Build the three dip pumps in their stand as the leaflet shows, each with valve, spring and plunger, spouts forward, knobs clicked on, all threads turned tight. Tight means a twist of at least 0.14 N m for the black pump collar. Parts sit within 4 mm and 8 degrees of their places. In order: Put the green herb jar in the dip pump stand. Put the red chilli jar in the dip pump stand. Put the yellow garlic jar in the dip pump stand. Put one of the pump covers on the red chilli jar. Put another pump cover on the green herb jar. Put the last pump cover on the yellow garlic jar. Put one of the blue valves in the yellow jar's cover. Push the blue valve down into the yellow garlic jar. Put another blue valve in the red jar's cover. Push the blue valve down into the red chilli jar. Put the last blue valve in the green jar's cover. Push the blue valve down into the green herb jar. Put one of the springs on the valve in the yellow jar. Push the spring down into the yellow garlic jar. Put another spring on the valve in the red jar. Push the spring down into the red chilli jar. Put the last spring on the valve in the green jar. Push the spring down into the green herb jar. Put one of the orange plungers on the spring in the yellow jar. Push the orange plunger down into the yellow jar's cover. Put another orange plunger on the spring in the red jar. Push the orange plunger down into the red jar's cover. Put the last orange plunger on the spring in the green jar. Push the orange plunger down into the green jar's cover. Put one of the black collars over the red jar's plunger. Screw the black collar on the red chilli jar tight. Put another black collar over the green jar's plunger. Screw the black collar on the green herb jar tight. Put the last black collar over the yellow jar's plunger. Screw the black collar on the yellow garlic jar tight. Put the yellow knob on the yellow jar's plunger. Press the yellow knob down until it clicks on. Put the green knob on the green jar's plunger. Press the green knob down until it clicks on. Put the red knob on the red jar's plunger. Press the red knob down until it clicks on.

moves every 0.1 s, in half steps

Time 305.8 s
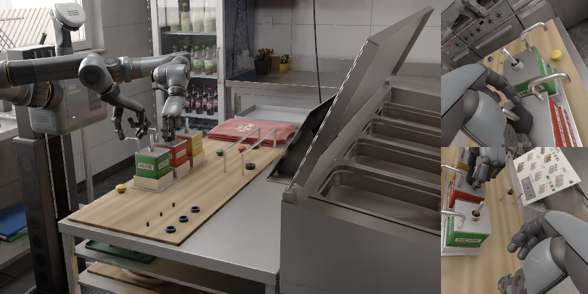C518 R429604609497600499588503547036t517521624i526573625m506573625r487540566e322560602 L452622668499600500504500600029t517486624i526425625m506456568r487459561e457577781

L501500502500406500500t500499500m500500506r500501506
L501500502501404497500t500497500m500500505
L499500503501400497500m500500505r500500503
L497500502500394500500m500500502
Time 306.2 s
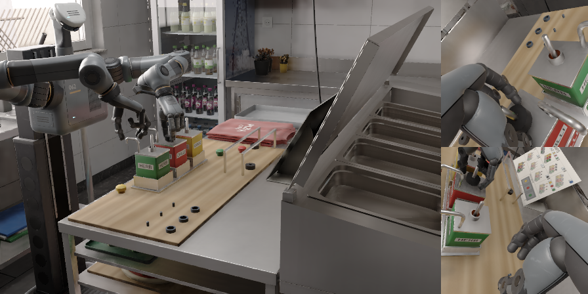C518 R429604608497600499588504547036t517521624i526573625m506573625r487540566e322560602 L452622668499600499436500577028t517484624i526424625m506456575r487460566e457575779

L497500502502388499500m500500501
L498498501503388498500
L498498501502418496500
L498500501501462497500
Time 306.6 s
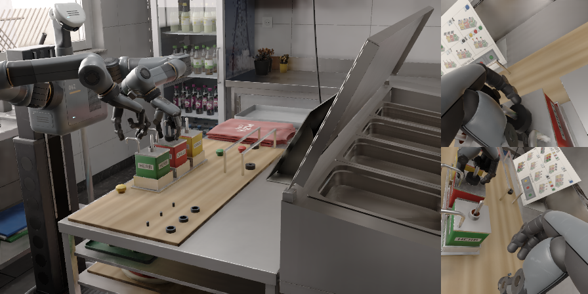C518 R429604608497600499588503547036t517521624i526573625m506573625r487540566e322560602 L452622668500600499402500521027t517484624i526424625m506456575r487460566e458576762

L499500503502490499500
hold
hold
hold
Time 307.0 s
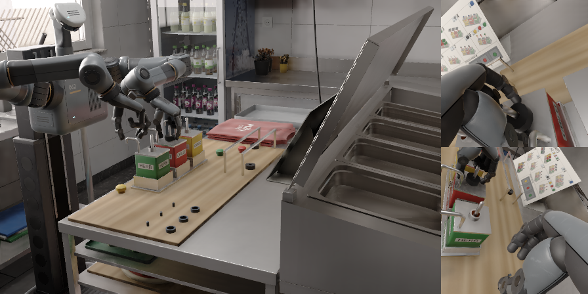C518 R429604609497600499588503547036t517521624i526573625m506573625r487540566e322560602 L452622669500600499402500519027t517484624i526424625m506456575r487460566e457576761

L500500500t500497500i500504500
L504500502t500495500i500506500
L505500504500502500500t500495500
Lt500495500i500501500
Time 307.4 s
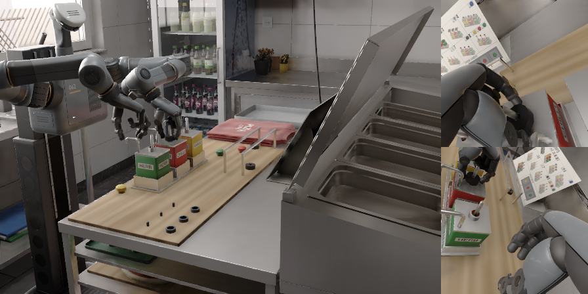C518 R429604608497600499588503547036t517521624i526573625m506573625r487540566e322560602 L453622669500600499402500520021t517480624i526428625m506456575r487460566e458576761

Lt500496500
L501500502500504500500t500499499i500504499
L501500502500518500500t500496499i499509498m500500498r500499498
L503502501498536501500m500500497r500500497
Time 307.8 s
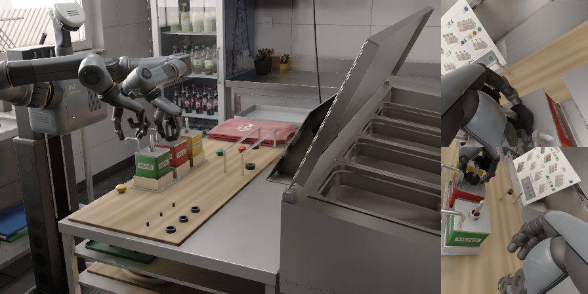C518 R429604608497600499588503547036t517521624i526573625m506573625r487540566e322560602 L453622669500600499404500529020t517479623i526430625m506456574r487460565e458576763

L502502499499566503500i499507499e502496564
L502500499501594502500t500495499m500500497r500500497
L502500499498608501500t501493499i500506499m500500497r500500497
L502502499498610501500t501492499i500508498m500500497
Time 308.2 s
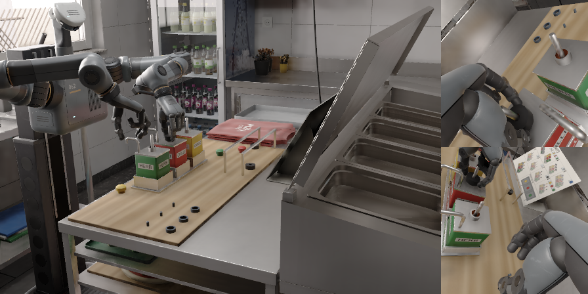C518 R429604608497600499588503547036t517521624i526573625m506573625r487540566e322560602 L453622669499600500445499584019t517479623i526430625m506456570r487460562e457577778

L502502499498604501500t501491499i499509498m500500497r500500497e492486546
L502500499498596501500t500490498i499511497m500500497
L501500497498592501500t501489498i499512497m500500497r500499497
L501500497498592501500m500500497
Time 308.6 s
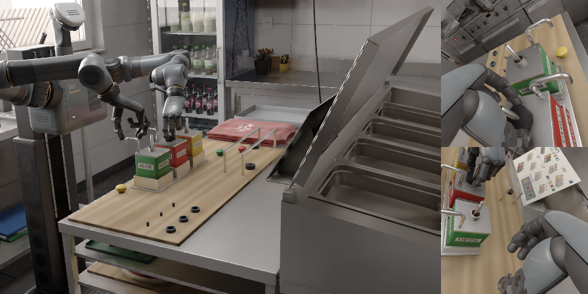C518 R429604608497600499588503547036t517521624i526573625m506573625r487540566e322560602 L453622668500600500514500599019t517478623i526431625m506456567r487459558e456575782

L501500497499596503500m500500497r500499498
L498500497499602503500r500499499
L496500498499596503500
L496500498499558503500
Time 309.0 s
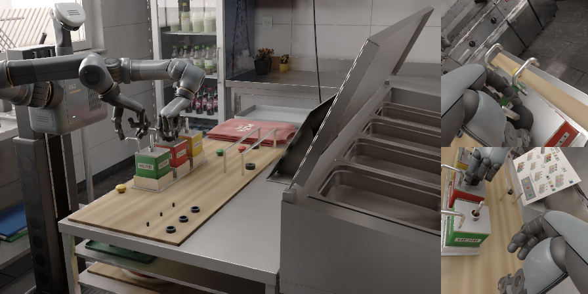C518 R429604608497600499588503547036t517521624i526573625m506573625r487540566e322560602 L453622668499600499573501568019t517479623i526431625m506456564r487458557e458581770

hold
hold
hold
Lt500493499i499507499
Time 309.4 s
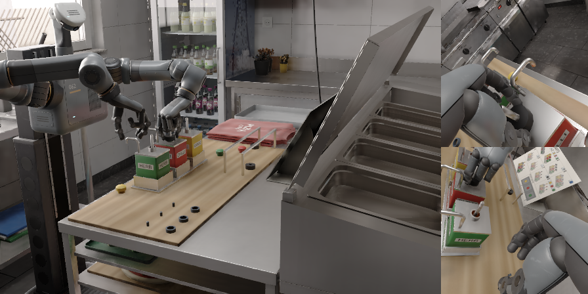C518 R429604609497600499588503547036t517521624i526573625m506573625r487540566e322560602 L453622668499600499575501566019t517479623i526431625m506456564r487458557e458582768

L498498497500496500500t500498500i500501500
L498498497500484500500t500501500i500499500
L500500500500466500500t500501500i500498500
L503502501500436500500t500502500i500498500
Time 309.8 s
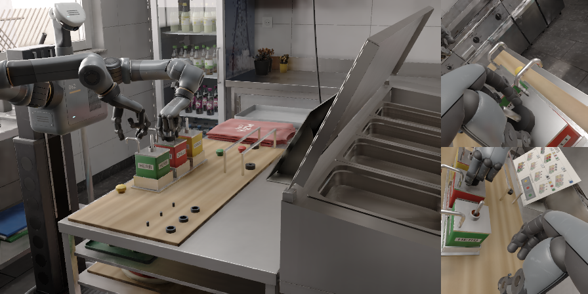C518 R429604608497600499588503547036t517521624i526573625m506573625r487540566e322560602 L453622667499600499561501579022t516481624i526429625m506456564r487458557e458581771

L504500502502412499500t501502500i500497500
L502500503500404500500t501503500i500496500
L499498503500406500500m500501503r500501503
L499500503500406500500t500501500i500497500m500500506r500501505
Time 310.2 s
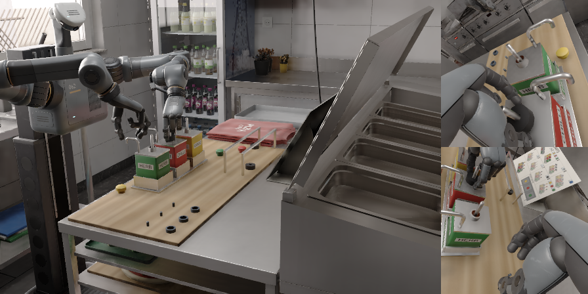C518 R429604609497600499588503547036t517521624i526573625m506573625r487540566e322560602 L453622668499600500496500600026t517484624i526425625m506456566r487459559e457576782

L499500503500404500500m500501507r500501505
L498500501500402500500m500500506r500501506
L498500501501396497500m500500505r500501505
L498500501501392497500
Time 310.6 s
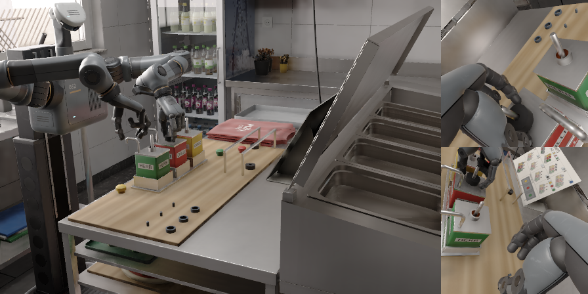C518 R429604609497600499588504547036t517521624i526573625m506573625r487540566e322560602 L453622669499600499429500570027t517484624i526424625m506457573r487460565e457575778

L498498501502388499500
L497500502502398499500m500500501
L497498502501438497500
hold
